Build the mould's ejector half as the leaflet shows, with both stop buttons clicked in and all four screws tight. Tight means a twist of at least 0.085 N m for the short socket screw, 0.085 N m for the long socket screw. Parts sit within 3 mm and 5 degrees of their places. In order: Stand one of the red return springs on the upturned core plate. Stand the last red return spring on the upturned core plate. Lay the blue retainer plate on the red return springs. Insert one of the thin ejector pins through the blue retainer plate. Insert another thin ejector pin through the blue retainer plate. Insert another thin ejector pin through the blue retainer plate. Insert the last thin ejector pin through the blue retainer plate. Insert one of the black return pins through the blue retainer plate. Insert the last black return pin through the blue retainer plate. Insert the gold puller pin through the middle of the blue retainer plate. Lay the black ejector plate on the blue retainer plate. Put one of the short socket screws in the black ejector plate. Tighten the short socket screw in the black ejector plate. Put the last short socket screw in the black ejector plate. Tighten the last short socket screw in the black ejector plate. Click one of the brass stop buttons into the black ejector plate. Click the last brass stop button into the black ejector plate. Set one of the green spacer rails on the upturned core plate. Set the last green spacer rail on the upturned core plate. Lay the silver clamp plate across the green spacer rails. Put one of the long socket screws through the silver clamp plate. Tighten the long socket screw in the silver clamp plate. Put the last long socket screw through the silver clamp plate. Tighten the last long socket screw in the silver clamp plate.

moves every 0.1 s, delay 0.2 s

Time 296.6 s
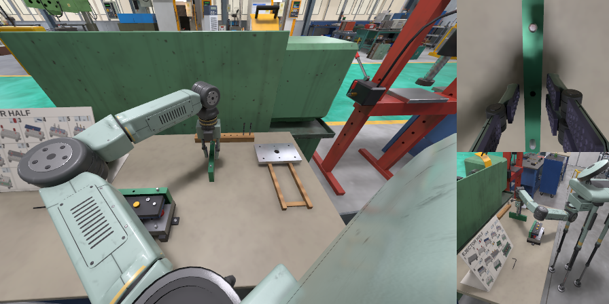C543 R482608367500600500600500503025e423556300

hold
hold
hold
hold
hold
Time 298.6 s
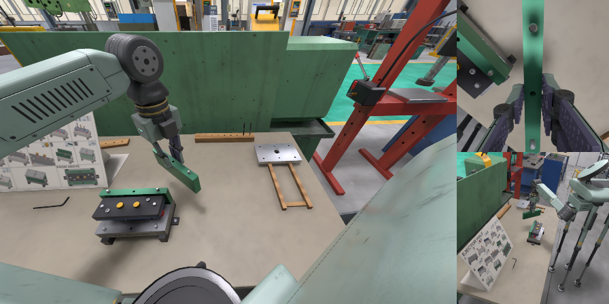C543 R458573321501600500554499584020e411534243

R475485454499467500500e503509451
R476492455499470500500e503515454
R479500460499477500500e506514455
R485511472499486500500e510507462
R492518484e506507475
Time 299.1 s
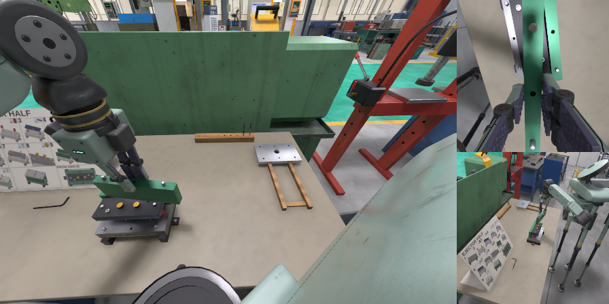C543 R445567297500600501503499600020e414539216

R497514494e501506489
R499504498e500503497
Re500500499
hold
R498499500
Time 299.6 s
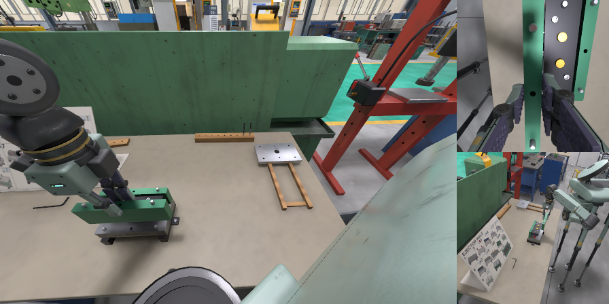C543 R442573291500600500495500600020e415541210

R489504502
R479507503
R476508503
R478508503
R488504502
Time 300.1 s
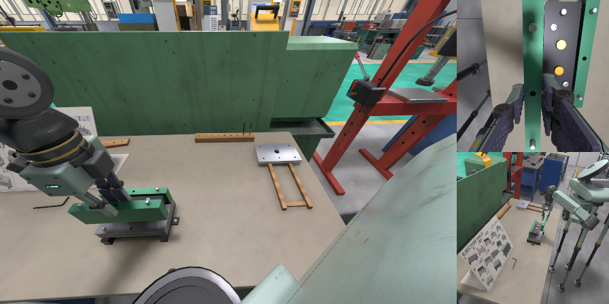C543 R436575292500600500495500600020e414544209

R496500501500501500500
hold
hold
R501506499
R502515500
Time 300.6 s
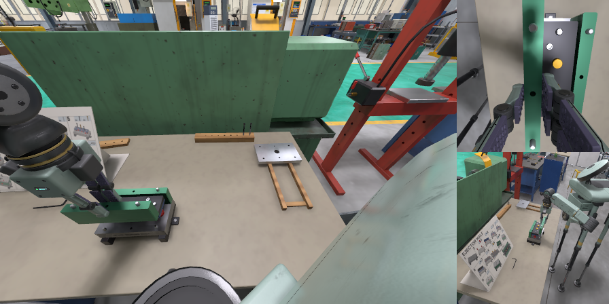C543 R432577293501600500496500600020e413546209

R501521500
R500521500
R500519499
R501515500
R501509500
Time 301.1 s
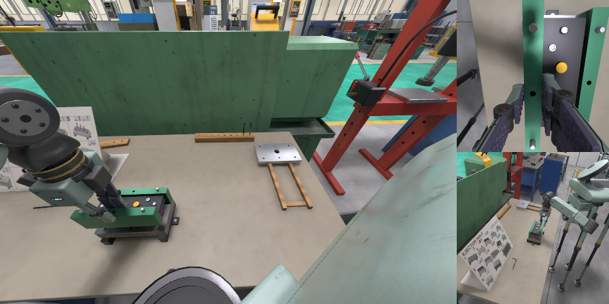C543 R432587293501600500496500600020e412550208

R500506500500501501500
R500505500
R500505500
R500502500
hold
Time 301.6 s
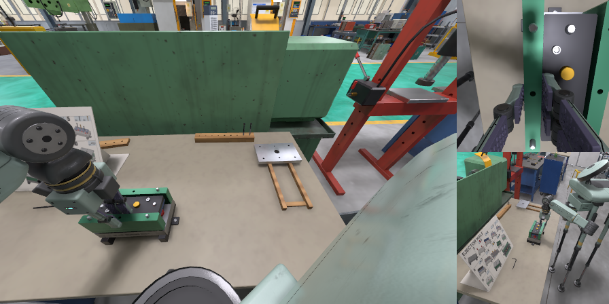C543 R432592293500600500496500600020e412552207

hold
R500500500500500500510
R500500500500500500507
hold
hold
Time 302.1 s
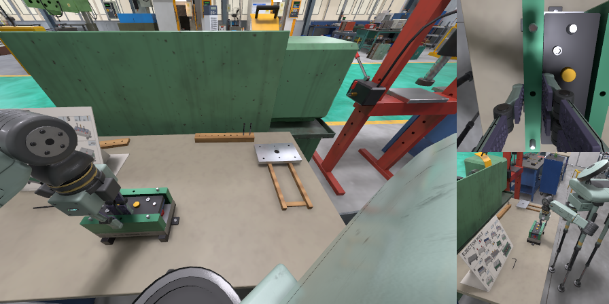C543 R432593293500600500496500600023e412552207

R501493500
R502480501
R511472508500500500529
R524472519e498476527
R537481529
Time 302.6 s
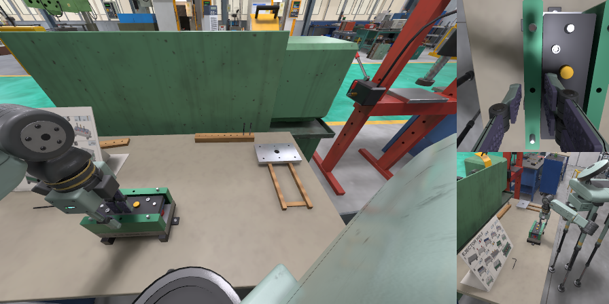C543 R433588293500600500496500600027e412548209

R542492533
R545501534e496483551
R545506535e492496559
R544509535e491505564
R545510535e497503565
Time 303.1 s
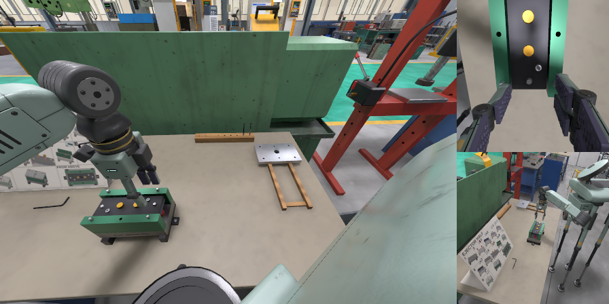C543 R452582308499600499496501600056e410538234

R545509535e501505565
R545509535e508501563
R544510534e512504561
R543510534e516507560
R545510535e522504557
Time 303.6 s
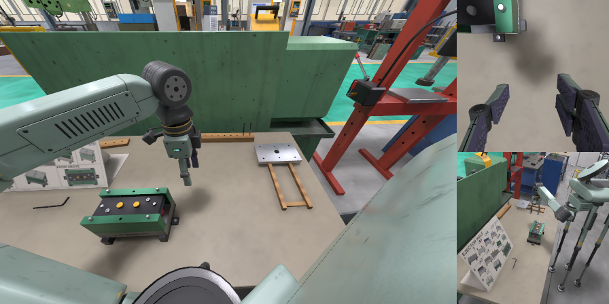C543 R476586327499600499496501600056e413539268

R545510536e527500552
R545510535e528510554
R544510535501499499500e530513551
R543510535e534508545
R543509534e537503539
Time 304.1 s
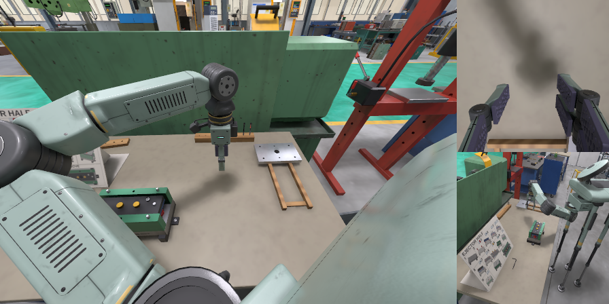C543 R499591344500600499496501600056e427542297

R543509534e539503536
R543510534e541505534
R544511535e543507532
R544511535e545508529
R544510536e548508526
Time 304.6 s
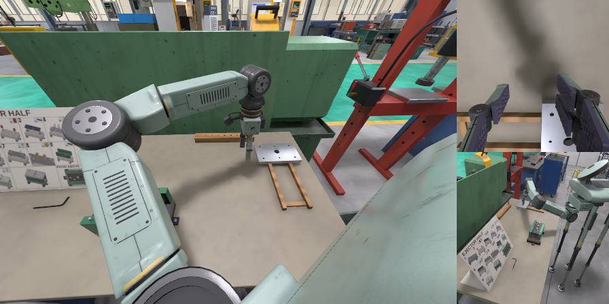C543 R522596362500600499495501600056e448544316

R543511536e550511524
R543512535e551513521
R543514535e553515518
R537515530e547515513
R528517523
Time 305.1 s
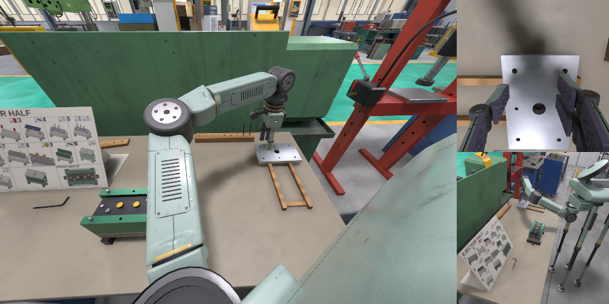C543 R545601380500600499495501600056e475550328

R515514514
R505507507
hold
hold
hold
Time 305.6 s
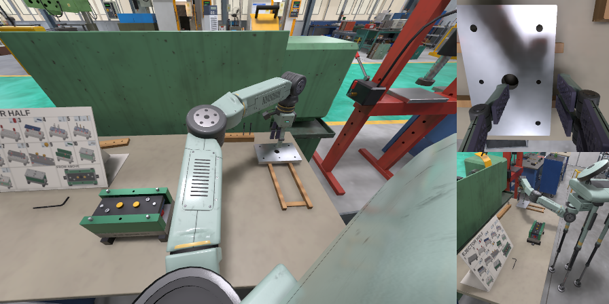C543 R555607388500600499495501600056e486554331

hold
R499510501500499501500
R499518502
R499518502
R499512501
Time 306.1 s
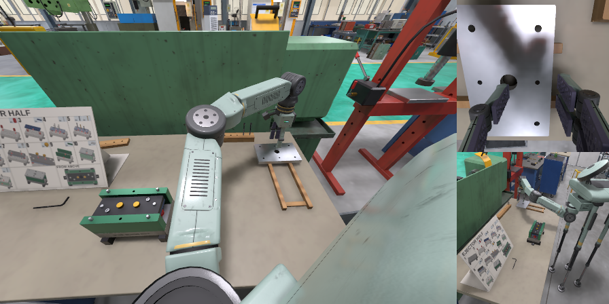C543 R555609389500600500494500600056e486556331

R500508500
R500508500
R500508500
R500508500
hold
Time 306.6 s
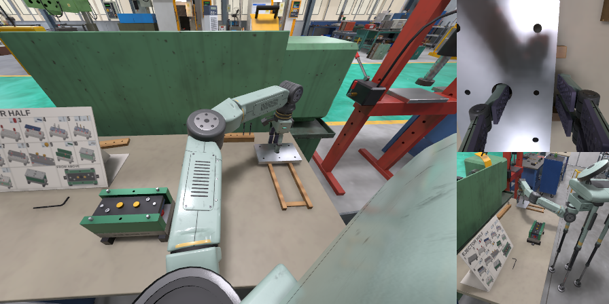C543 R555615389500600500494500600056e485558332

hold
hold
R500500500500500500460
R500500500500500500460
R500500500500500500460
R500500500500500500460
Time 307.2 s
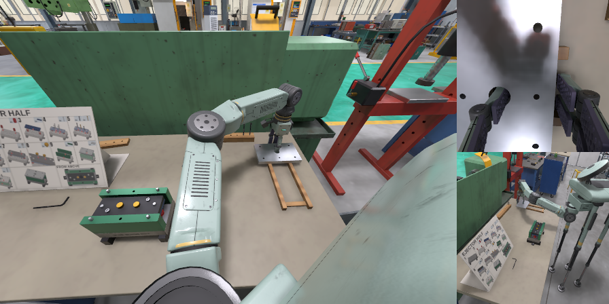C543 R555617389500600500494500600054e485558332

R500500500500500500490
R500500500500500500490
R500500500500500500490
hold
hold
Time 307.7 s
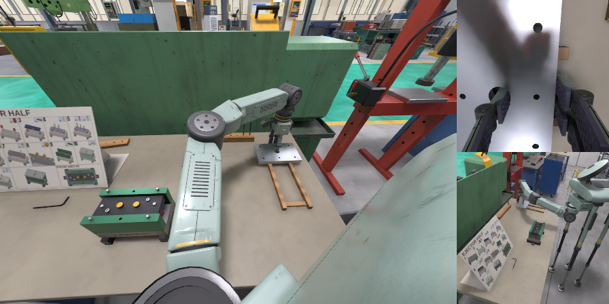C543 R555617389500600500494500600048e485559332

hold
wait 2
R498487499
R494474496
R482462489
R470459481
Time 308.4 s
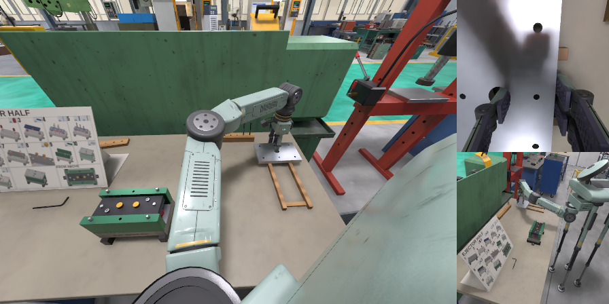C543 R554613388499600501494499600048e484556331

R461465476
R457473473
R455480472
R454483471
R454485471
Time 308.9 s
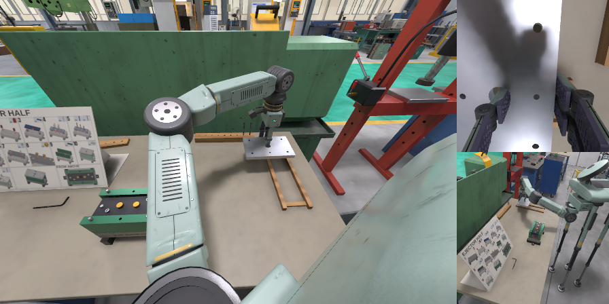C543 R535598376500600502494498600048e462546323

R453485471e454495474
R454486471e458497473
R453487470
R453486470498501500500
R454485471
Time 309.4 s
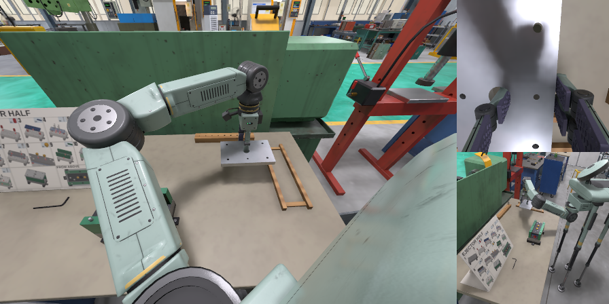C543 R511593362500600501494499600048e438542308

R454486471
R455487471e468503463
R454486471
R453486471
R455486472
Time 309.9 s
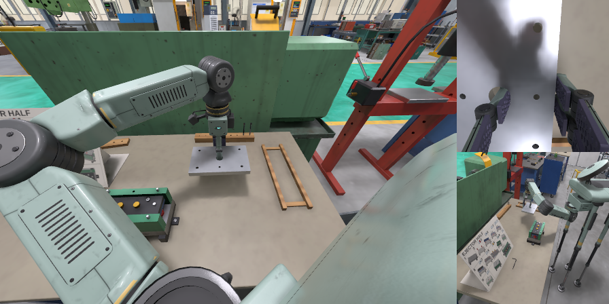C543 R487587346500600501495499600048e420542288

R455487472
R453486471e479511458
R453486471e481513458
R454487472e488501452
R455488471e493494448
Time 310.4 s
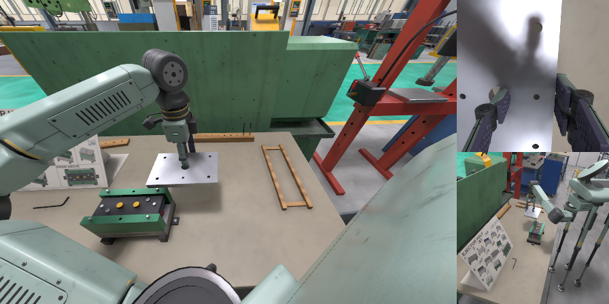C543 R463581332500600501496499600048e408547265

R453489470e495497448
R454492471e500495450
R454501472e500502451
R459508474e502503456
R471516481e504500466
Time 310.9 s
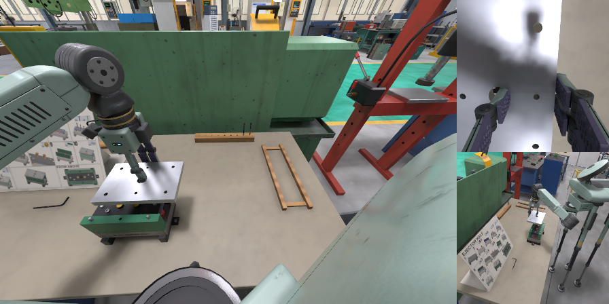C543 R440579317500600501496499600048e406546238

R485519490e503499481
R496513497
R499503500499501500500
hold
R500496499499500500500
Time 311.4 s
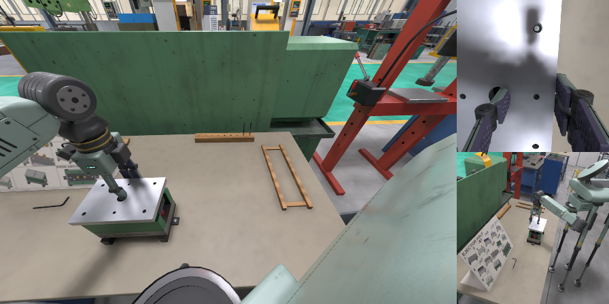C543 R431586312500600501496499600048e407548228

R501498499
R500501500498500500500
R500505500497500500500
R500505500
R501504499
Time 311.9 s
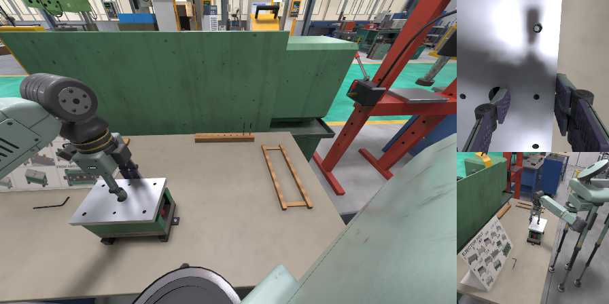C543 R431588312500600499496501600048e406548228

R501503499
R500504500
R500502500
hold
hold
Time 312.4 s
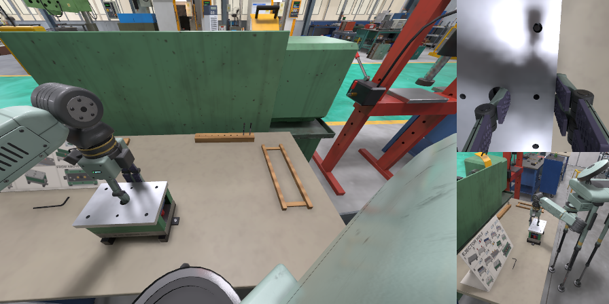C543 R431591312500600499496501600048e406550228

R500500500500500500510
R500500500500500500507
hold
hold
R501495500
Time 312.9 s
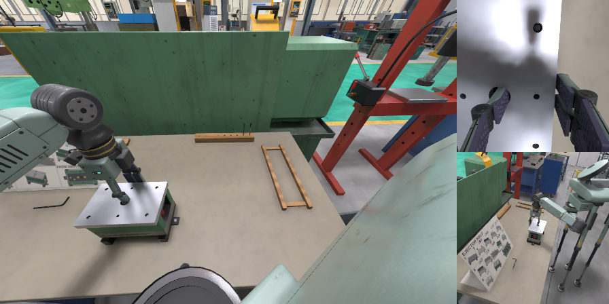C543 R431591312500600499496501600055e406550228

R501484500
R507478507500500500468
R517479520
R526483532
R531488537500501500500
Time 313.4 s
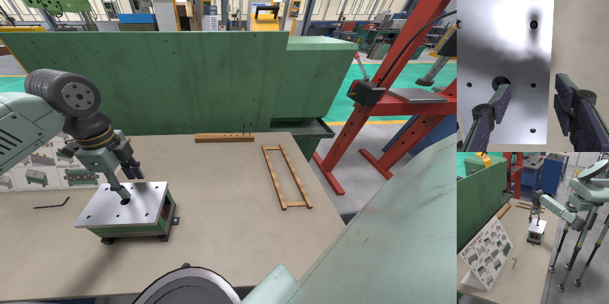C543 R435584316500600499496501600045e407544233

R533490538e507485546
R533492538501501500500e509488546
R532494538e507497548
R533495538501501500500e507504551
R528500533e507505542
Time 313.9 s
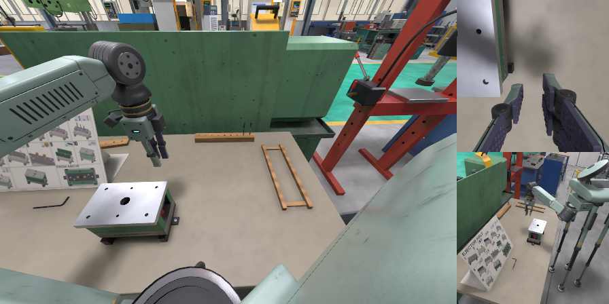C543 R451578335499600499497501600023e411537258

R520505524
R511506513
R505503505
R501501501
hold
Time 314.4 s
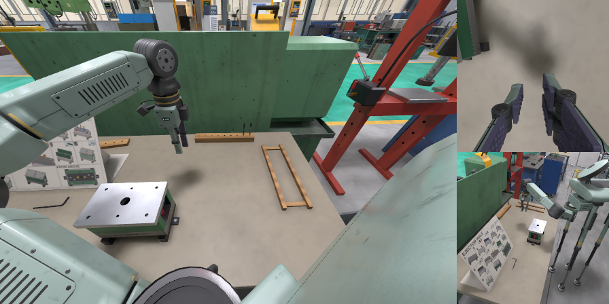C543 R461580346499600499498501600023e414538272

hold
B499497500
B498490501
B496481502
B495477503
B496481502
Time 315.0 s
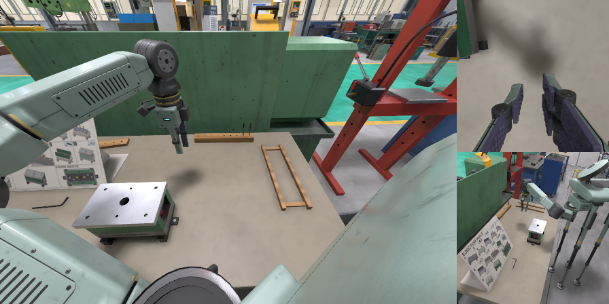C543 R461580346500600500498500600023e416538272

hold
hold
hold
hold
hold
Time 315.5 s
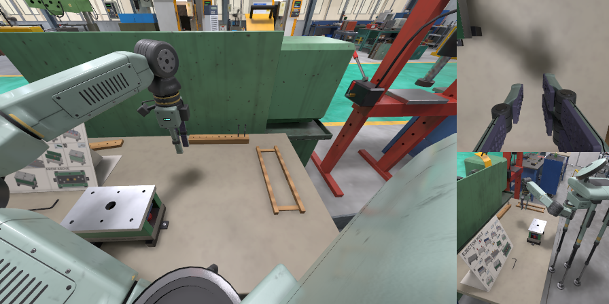C543 R461580346499600500498500600023e414538271

hold
hold
R509501511
R520503524
R529504535e519500540
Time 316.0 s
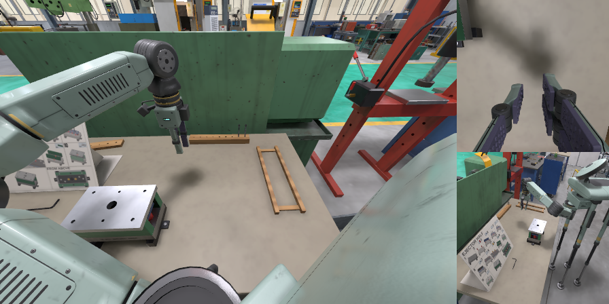C543 R462580348500600500498500600023e415538273

R534504541e521511550
R536505543e525514552
R537506544e531508548
R538505545e536504544
R537504544
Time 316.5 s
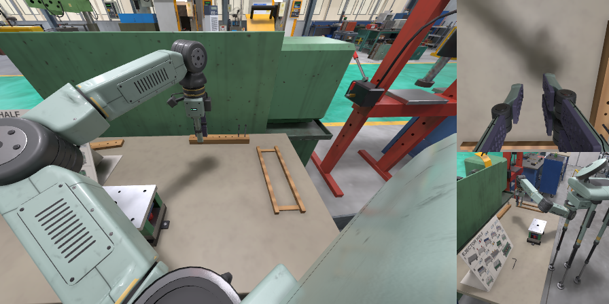C543 R479582368500600499498501600023e428541297

R537505544
R536505544
R537506544
R537506545
R537508545
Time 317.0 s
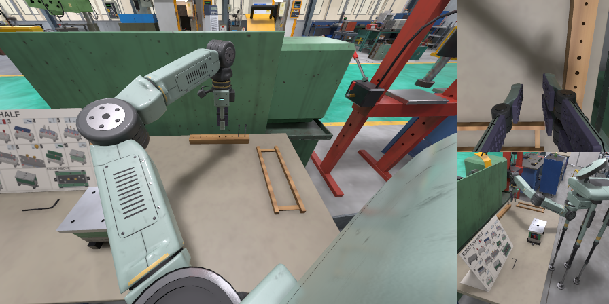C543 R498585391500600499498501600023e450544317

R535509543
R528512534
R519512523
R508508512
R503503505
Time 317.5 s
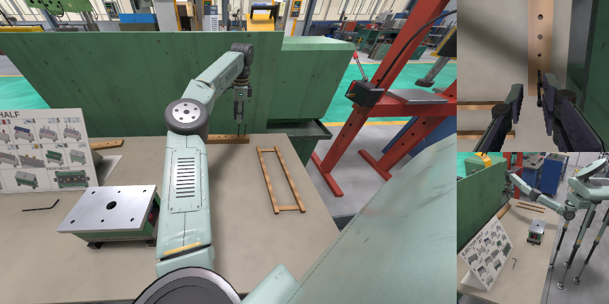C543 R513590409500600499498501600023e480550329

hold
hold
R500508500
R501515499501501500500
R501518499
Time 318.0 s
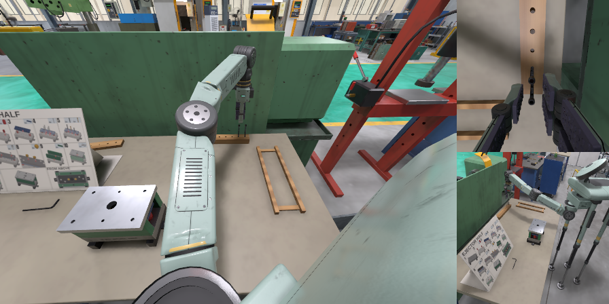C543 R514591410500600500498500600023e480551329

R500514500
R500508500
R500503500
hold
hold
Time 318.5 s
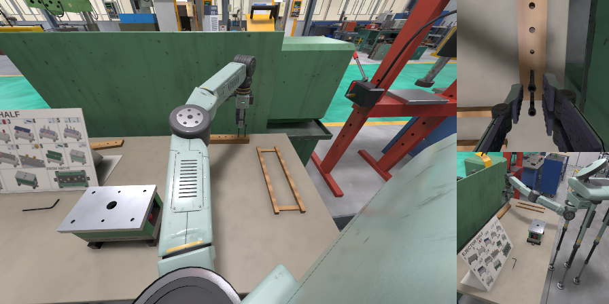C543 R514597410499600500499500600023e477553330

R500500500500500499484
hold
hold
hold
hold
hold
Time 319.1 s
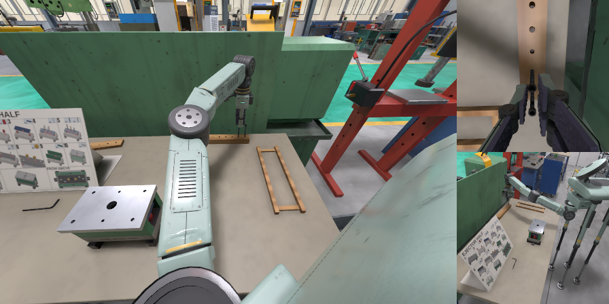C543 R514597410500600500499500600010e476553330

hold
R500500500500500500497
R500500500500500500497
R500500500500500500497
R500500500500500500497
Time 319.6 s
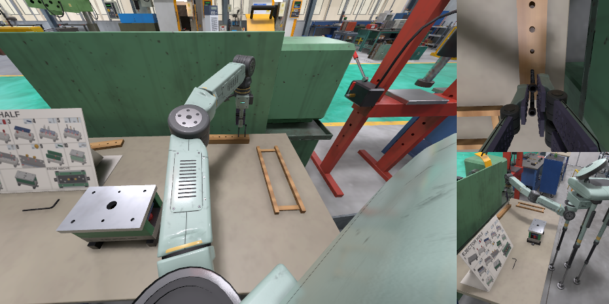C543 R514598410500600500499500600009e476554330

R500500500500500500497
R500500500500500500497
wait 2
R500493500
R500486500
R500481500
R499481498
R490481490
R480481481500499501500
